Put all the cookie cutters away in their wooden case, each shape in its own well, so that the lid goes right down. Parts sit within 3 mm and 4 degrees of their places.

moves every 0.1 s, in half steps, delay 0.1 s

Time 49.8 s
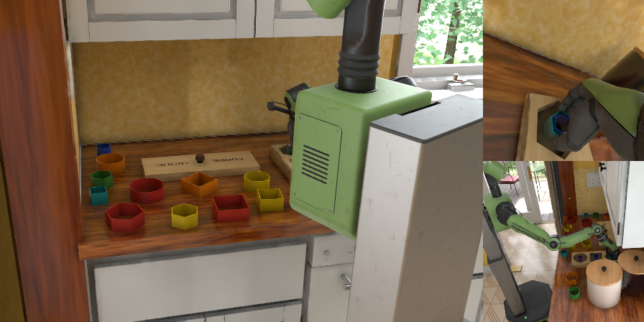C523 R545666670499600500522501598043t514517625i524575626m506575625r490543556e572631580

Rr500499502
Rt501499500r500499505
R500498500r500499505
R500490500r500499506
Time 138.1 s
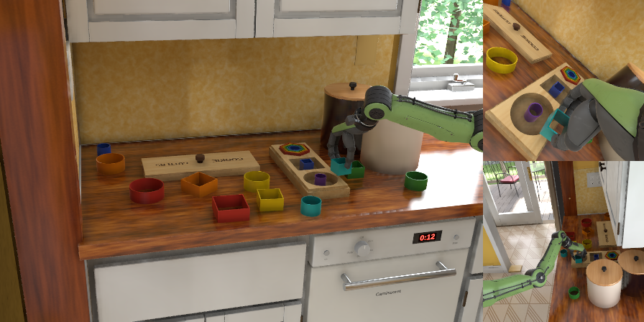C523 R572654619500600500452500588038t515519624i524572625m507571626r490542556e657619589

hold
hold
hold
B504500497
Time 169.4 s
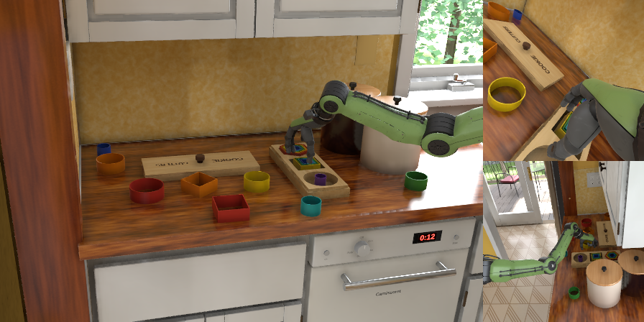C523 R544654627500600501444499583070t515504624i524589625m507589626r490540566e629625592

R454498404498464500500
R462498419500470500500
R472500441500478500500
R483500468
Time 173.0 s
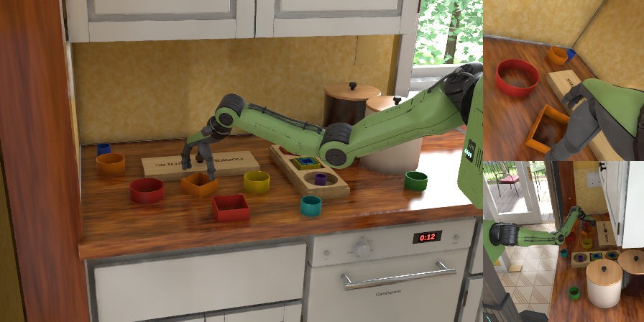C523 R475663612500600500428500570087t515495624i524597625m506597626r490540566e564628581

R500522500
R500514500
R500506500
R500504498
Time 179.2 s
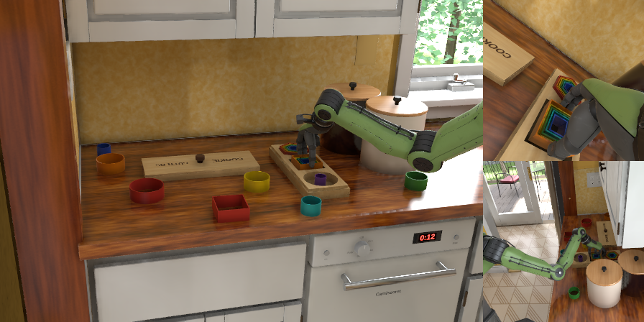C523 R553664645501600500477500597068t515505624i524588625m507589626r489542556e626639601

hold
R500500500
hold
Rt501510500i499495500m500495499r500501500
Rt500503500i500498500m500498500
Rt500499500i500501500m500501500r500499500
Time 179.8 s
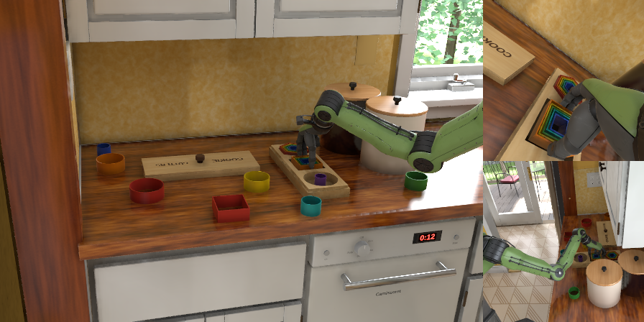C523 R552664644501600500477500597068t516505624i524588625m507589625r489543556e626639601

Rt500498500i500502500m500502500r500499500
Rt500497500i500504500m500504500
Rt500497500i500504500m500504500
Rr500499502
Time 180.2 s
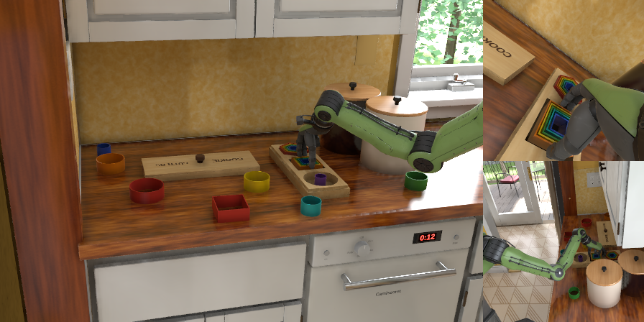C523 R553664645501600500477500597074t516502624i524591625m507592625r489542556e626639601

Rm500501500r500499505
Ri500501500r501499505
R500492500500502500500r501499506
R500482500r500499505
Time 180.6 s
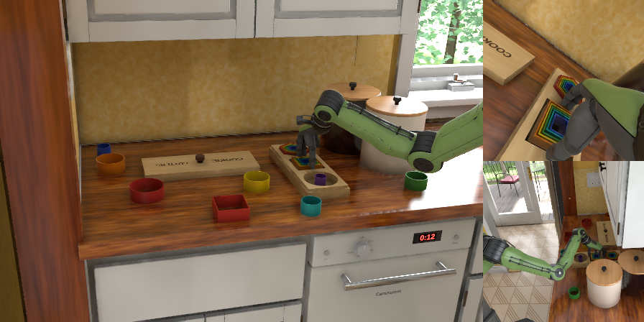C523 R553664645501600500477500597078t516500624i524593625m507594625r490541561e626639601

R500470500500502500500
R502466500500504500500
R509466507500510500500
R518470518500516500500
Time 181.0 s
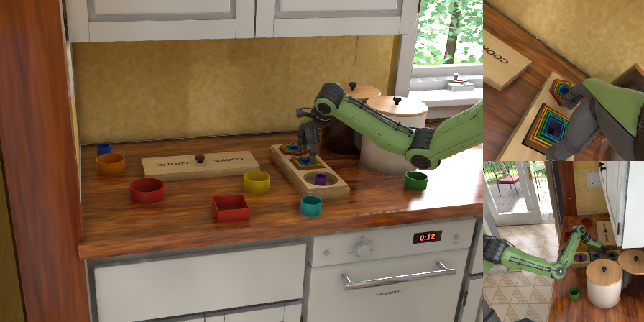C523 R553658645501600500480500598078t516500624i524593625m507594625r490540565e625638602

R529478531500524500500
R538488538500530500500r500500501
R544494542500534500500
R544498540500534500500
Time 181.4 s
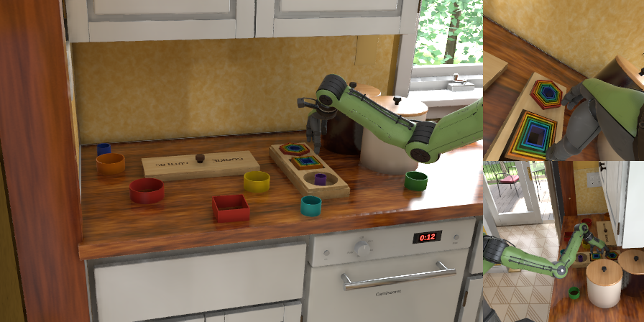C523 R559655651500600500498500600078t516500624i524593625m507594625r490540566e625634605

R542498540500534500500
R540500538500532500500
R533498533502526500500
R527500523502518500500
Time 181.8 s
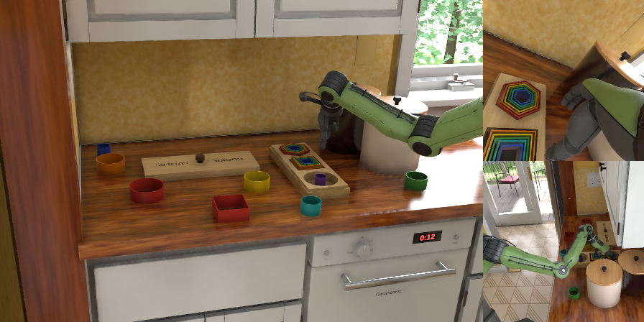C523 R567654659500600500521500598078t516500624i524593625m507594625r490540566e627631609

R515500513500510500500
R504500504500504500500
hold
hold
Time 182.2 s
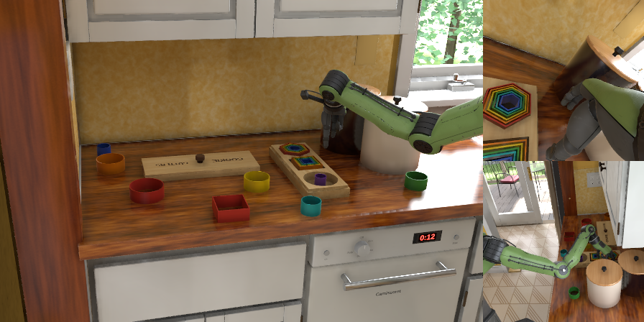C523 R570654661500600500527500596078t516500624i524593625m507594625r490540566e628630611

B500500501
B500500507
B500500519
B500500534
R498500496 B500500547
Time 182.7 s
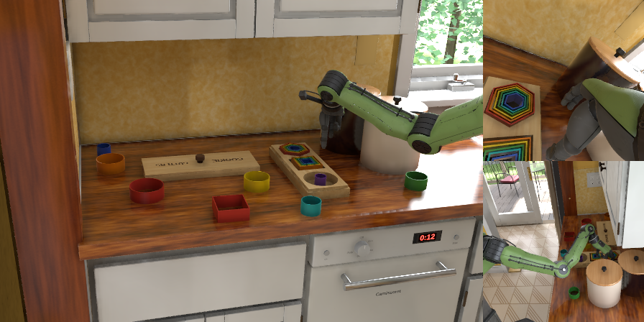C523 R567654660500600500525500597078t516500624i524593625m507594625r490540566e626630610

B500500558
R500500496 B500500567
B500500574
B500500578
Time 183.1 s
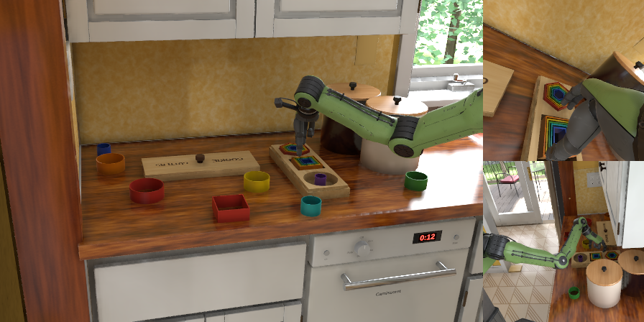C523 R543654641500600500510500600078t516500624i524593625m507594625r490540566e610630602

R498498498 B500500580
B500500579
B500500575
B500500568
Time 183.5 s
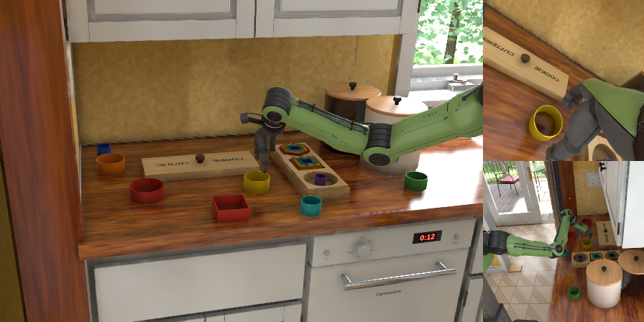C523 R515654610500600500487500599078t516500624i524593625m507594625r490540566e589630586

B500500559
B501500548
R500500502 B501500535
R500500502 B500500521
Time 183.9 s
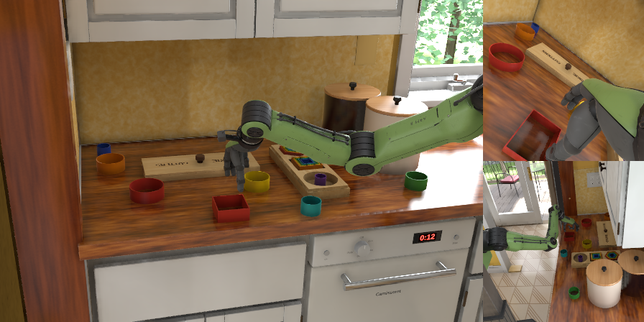C523 R499654581500600500470500595078t516500624i524593625m507594625r490540566e576630571

hold
R502500504
hold
hold
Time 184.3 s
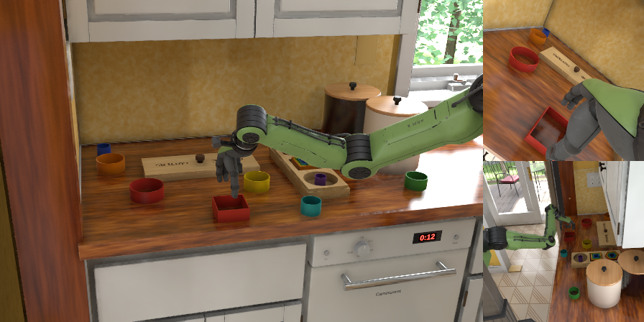C523 R496654575500600500467500594078t516500624i524593625m507594625r490540566e573630568

hold
R500498498
hold
hold
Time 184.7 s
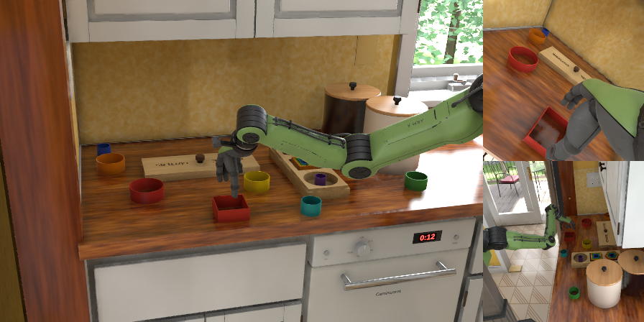C523 R496654576500600500467500594078t516500624i524593625m507594625r490540566e573630568

hold
R502508504500504500500t499494500i500506500m500506500
R505514508500506500500t499490500i500507501m500510500
R505518512500508500500
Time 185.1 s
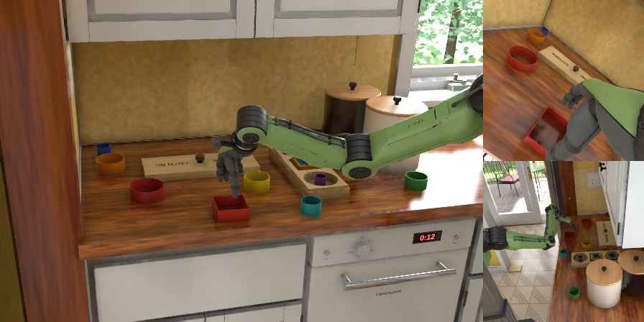C523 R496655576500600500469500595086t515497624i524598626m507597626r490540566e573630568

R503520512500506500500i500504500
R503530508500504500500
R502538504500502500500
R502538502
